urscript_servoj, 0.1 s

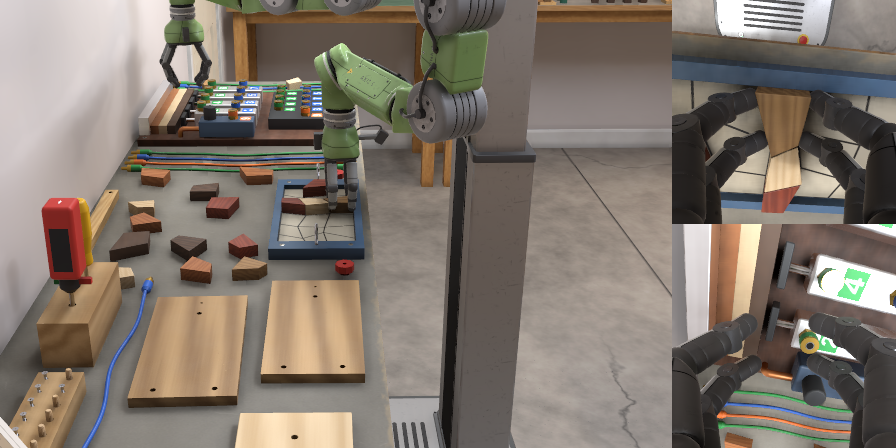R joints 34 25 47 27 138 122 -91, 535 -507 129, 0 0 -100, -97 -25 0, 38, tips 19 -27 147, 18 27 146, -18 27 146, -18 -27 146. L joints -58 -61 55 103 41 -120 13, 171 47 36, -2 0 -100, -6 100 1, 35, tips 19 25 146, 18 -26 147, -18 -20 145, -18 20 145. Torso joints 806. Base. Camera 203 1651 679, -1 -92 -40, -100 1 0
servoj([0.5971, 0.4310, 0.8217, 0.4719, 2.4037, 2.1340, -1.5868]) # right
rq_move(178) # right
set_thumb([0.019, -0.027, 0.147]) # right
set_index([0.018, 0.027, 0.146]) # right
set_middle([-0.018, 0.027, 0.146]) # right
set_ring([-0.018, -0.027, 0.146]) # right
servoj([-1.0166, -1.0652, 0.9563, 1.7900, 0.7204, -2.0878, 0.2184]) # left
rq_move(185) # left
set_thumb([0.019, 0.025, 0.146]) # left
set_index([0.018, -0.026, 0.147]) # left
set_middle([-0.018, -0.020, 0.145]) # left
set_ring([-0.018, 0.020, 0.145]) # left
set_torso([0.806])
set_base([0.000, 0.000, 0.0000])

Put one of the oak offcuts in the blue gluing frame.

set_index([0.018, 0.027, 0.147]) # right
set_ring([-0.018, -0.028, 0.146]) # right
servoj([-1.0181, -1.0648, 0.9477, 1.7939, 0.7112, -2.0725, 0.2122]) # left
rq_move(213) # left
set_thumb([0.019, 0.024, 0.146]) # left
set_index([0.018, -0.025, 0.147]) # left
set_base([0.000, 0.000, -0.0001])
